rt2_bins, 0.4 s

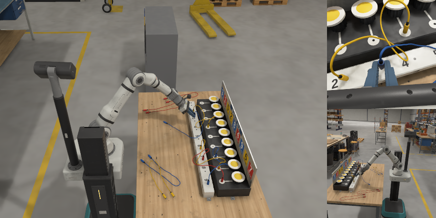R 330 -624 115, -14 -69 -71, -98 19 0, 11. Base. Camera -1343 -327 1480, 79 -4 -62, -4 -100 1

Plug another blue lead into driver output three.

0 128 125 118 128 128 128 255 128 128 128
